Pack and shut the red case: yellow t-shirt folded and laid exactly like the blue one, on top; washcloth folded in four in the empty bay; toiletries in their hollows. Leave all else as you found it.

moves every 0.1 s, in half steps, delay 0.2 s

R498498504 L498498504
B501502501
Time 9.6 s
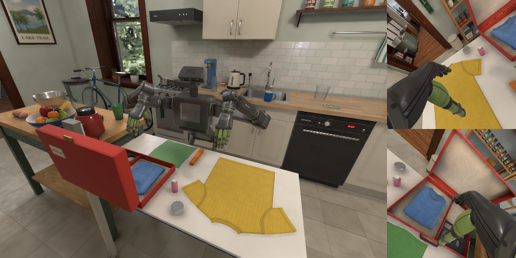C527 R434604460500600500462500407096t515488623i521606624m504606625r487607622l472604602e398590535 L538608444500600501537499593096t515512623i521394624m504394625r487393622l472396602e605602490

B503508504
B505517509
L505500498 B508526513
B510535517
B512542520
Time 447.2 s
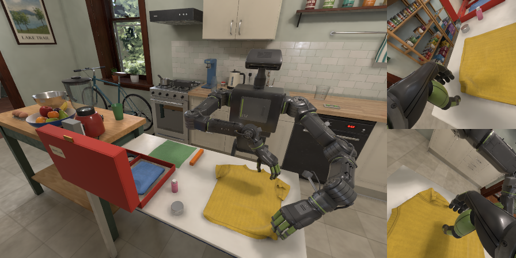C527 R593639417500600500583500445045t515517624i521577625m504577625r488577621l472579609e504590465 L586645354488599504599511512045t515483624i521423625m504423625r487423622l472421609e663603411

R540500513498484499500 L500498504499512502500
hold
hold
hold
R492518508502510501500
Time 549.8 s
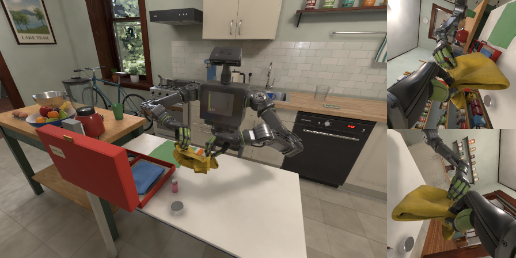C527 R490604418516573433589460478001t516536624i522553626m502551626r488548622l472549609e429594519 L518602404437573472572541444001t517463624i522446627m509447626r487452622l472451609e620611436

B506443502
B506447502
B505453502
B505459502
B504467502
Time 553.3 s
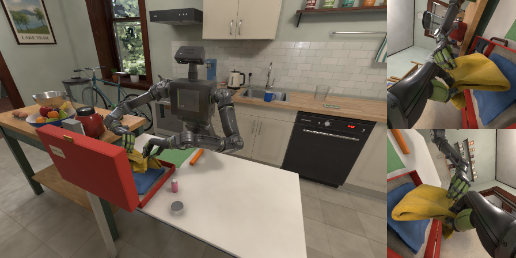C527 R421627443518573434589460479001t516536624i522553626m502551627r488548622l472549609e380606551 L449625430438573471573541446001t517463624i522446626m509447626r487452622l472451609e560622457

R504496502 L504496502
R504496500
L504498500
hold
L504498502
hold
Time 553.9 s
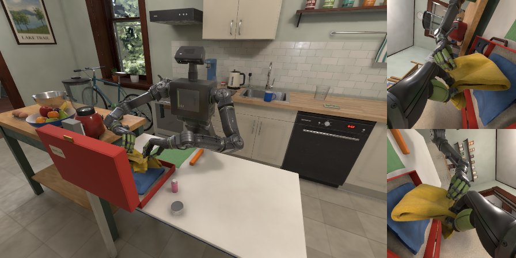C527 R421626442518573434589460479001t516536624i522553626m502551627r488548622l472549609e380606550 L449625430438573471573541446001t517463624i522446626m509447626r487452622l472451609e560622457

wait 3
R505506504 L505508504
R508516508 L508518508
R509522510 L509522508
R508522508 L509520508
R508522508 L508520508
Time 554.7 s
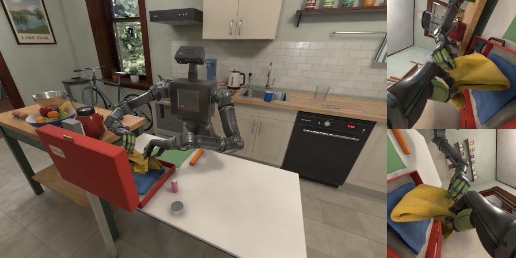C527 R422628443518573434589460479001t516536624i522553626m502551627r488548622l472549609e380606551 L450627430438573471574541446001t517463624i522446626m509447626r487452622l472451609e561623458

R508522508 L508520508
R503516499 L503518499
R497512488 L498512490
R494510484 L493510486
R494510484 L494510484
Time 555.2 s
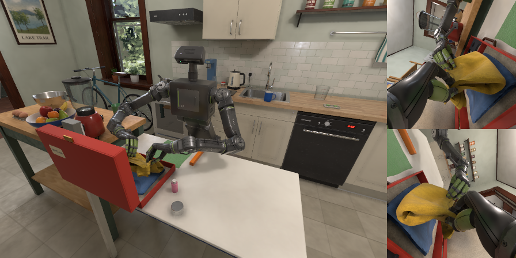C527 R423634444518573434589460479001t516536624i522553626m502551627r488548622l472549609e381609552 L451633431438573471573541446001t517463624i522446626m509447626r487452622l472451609e562626460

R494508484e505502483 L494510484
R493508486e505502485 L496510485
R495510487e506504485 L495510487
R497510488 L496512489
R496510489 L496510489
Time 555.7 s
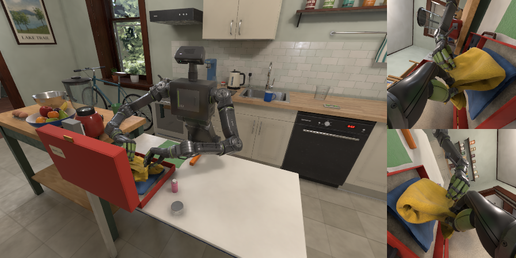C527 R421638440518573434589459479001t516536624i522553626m502551627r488548622l472549609e383611548 L449636427438573471573541446001t517463624i522446626m509447626r487452622l472451609e559626460

R496512489 L496512489498500499500
R496512489 L496512489
R494510489 L496512489
R496512489 L497512488
R498512490 L498512490
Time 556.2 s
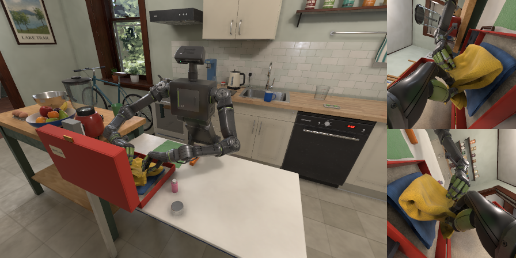C527 R419642436518573434589460480001t516536624i522553627m502551627r488548622l472549609e385613545 L447640423438573471573540445001t517463624i522446626m509447626r487452622l472451609e556627460

R496514489 L497514492
R498512490 L497514492
R500506496 L500508496
R500500500
hold
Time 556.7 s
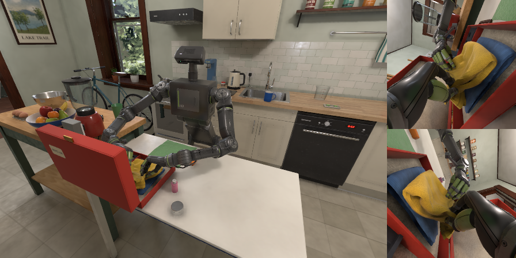C527 R418646433518573434589459480001t516536624i522553627m502551627r488548622l472549609e387615541 L446644420438573470573540445001t517463624i522446626m509447626r487452622l472451609e553627461

hold
L502498501
hold
R502498501
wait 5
L502498501502500501500
R504498506506500496500 L505498504508500497500
R505498509515500491500 L508498508514500493500
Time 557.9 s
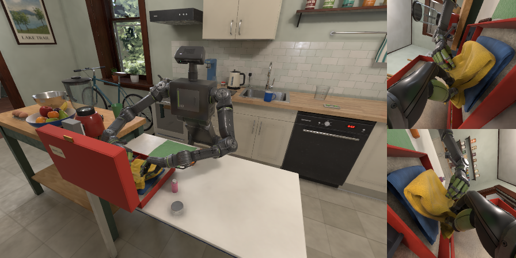C527 R418646433518573434589460479001t516536624i522553627m502551627r488548622l472549609e387615541 L446644420438573470573540445001t517463624i522446626m509447626r487452622l472451609e553627461

R507498510519500491500 L507498510519500491500
R507498510518500493500 L507498510519500491500
R504502511517500492500 L508500508517500492500
R502504510516500494500 L508504508516500494500
R503504508516500494500 L508506508516500494500
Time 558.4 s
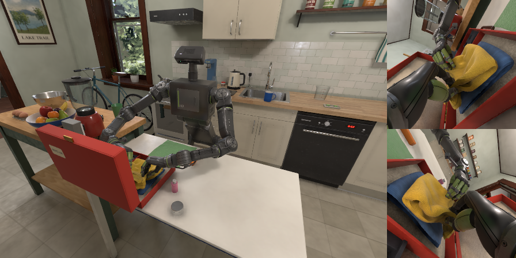C527 R419647435522579443587457474001t516536624i522553627m502551627r488548622l472549609e387613540 L447645422443580480576543451001t517463624i522446626m509447626r487452622l472451609e552626459

R503506508514500493500 L508506508514500493500
R501508507511500494500 L507508505511500494500
R500510504509500495500 L505508502509500495500e496492494
R498510504508500497500 L506510501509500495500
R498510504508500497500 L506510501508500497500
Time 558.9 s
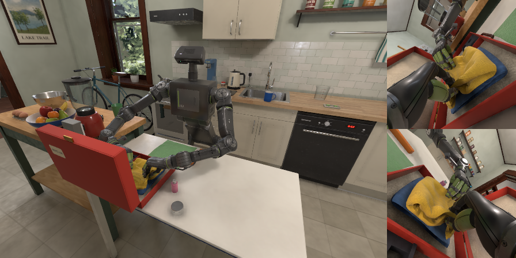C527 R419649437528585454584456468001t516536624i522553626m502551627r488548622l472549609e387612538 L448647424448585491579544457001t516463624i522446626m509447626r487452622l472451609e551625459

R497508501508500497500e503494488 L504512500507500499500
R497510501505500498500e503496488 L503510497505500498500
R497510501504500500500 L503510497503500497500
R498510499504500500500 L503510497503500497500
hold
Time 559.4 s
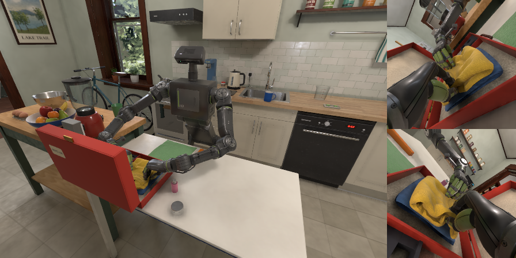C527 R418652437530587460582455465001t516536624i522553627m502551627r488548622l472549609e388612536 L449650423450587498580545460001t516463624i522446626m509447626r487452622l472451609e550624458

R499502502
L504502500
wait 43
Ri496470484
hold
hold
hold
R496500500 L502500496
R495498498 L501500494
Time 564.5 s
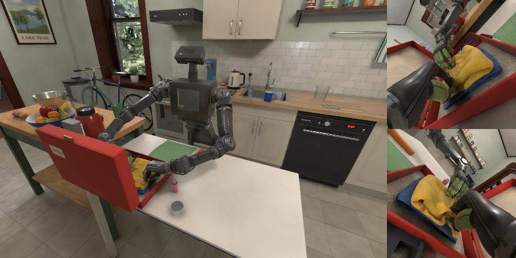C527 R418653437531587462582455465001t516536624i522553627m502551627r488548622l472549609e389612534 L449651423451587499580545460001t516463624i522446627m509447626r487452622l472451609e549624458

R495496496 L501498494
R493496495 L501496494
R493496495 L501496492
R495494496 L501496492
R496496498
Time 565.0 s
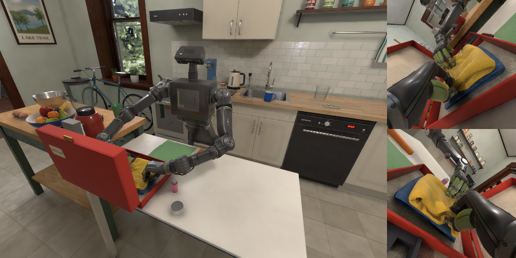C527 R417653436531587462582455465001t516536624i522553627m502551627r487548622l472549609e389612533 L449651422451587499580545460001t516463624i522446627m509447626r487452622l472451609e548623457

hold
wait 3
R497496503t506544476i496471486m503485492l500501500 L505498498498498499500t505458476i496527487m496514493
R494496504t503529487i498484493m502495495r499506500l499506501 L508498497t502472487i498514494m496506496r500494501l499494501
R493494506501502503500t500504497i499504499m501510499r500513500l498517501 L510496498499498497500t500497497i499497498m496492498r500489500l499484501
R493494506t499489500i499515500m500516500r500517501l500519500 L511496496t499511500i499487499m498487499r500479501l500481500
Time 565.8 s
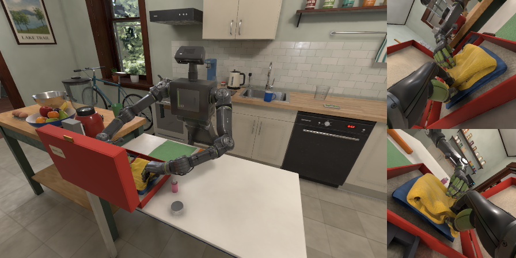C527 R417653435531587462582455465001t516537625i522554627m503552627r488548622l472549609e389611532 L448651421451587499580545460001t516463624i522446627m509447626r487452622l472451609e547623457

R493494506t499487500i498510498m501514499r501511500l501515499 L508494497499500497500t499515500i499486498m498487499r501484500l501487499
R494494504501500503500t499486501i498513497r500509499l502507499 L507494499t499515501i499487498r501491499l501494499
R497494503t500495500i499506499m500502499r500505499 L506494501498500499500t500506501i500496500m499497500l501497499
R498496504i500502500 L507494499t500501501
R498496504499500502500t500501500 L507494499498500499500i500502501
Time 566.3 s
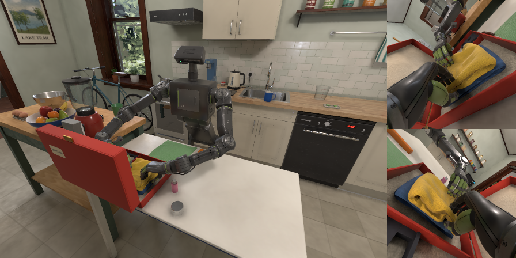C527 R415652436529588463583457463027t515526624i521566625m504569625r488565622l472570609e388610533 L450650420453588498581543461028t515474624i521431625m504432625r488431622l472431609e548622456

R498494504 L507494499499500497500i500502500
R498494504 Lt500499500
hold
hold
R502498501
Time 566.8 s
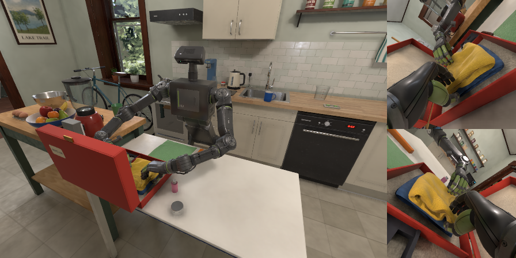C527 R414651437528588463583458463029t515525624i521569625m504569625r487569622l473570609e388610534 L451650419454589497582541460029t515475625i521431625m504431625r488431621l473430609e549621456

R502496501 L502496501
R500488504501502503500 L504488500498498499500
R497478507502502505500 L508478501497498497500
R497472507 L510472502
R497470507502500505500 L510470502500500496500
R499464513506502507500 L513464506499498493500
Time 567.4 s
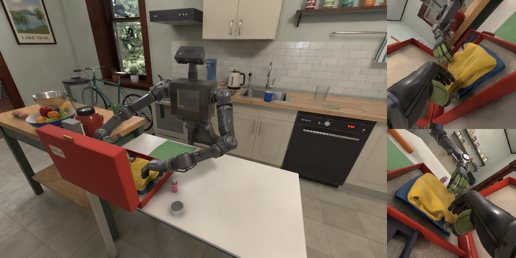C527 R413649437526589463584460462028t515525624i521568625m504569625r487569622l473570609e387609535 L452647419455589496583540461028t515475625i521432625m504431625r488431621l473430609e550620455

R503454519509502508500e480464511 L513454510497496488500
R504448521510502511500e480460511 L514448513497496486500
R505446519510504511500e483462508 L516446514499498487500
R505448519509504508500e485462504 L513448515499498487500
R503450519509502508500 L514448513499498487500
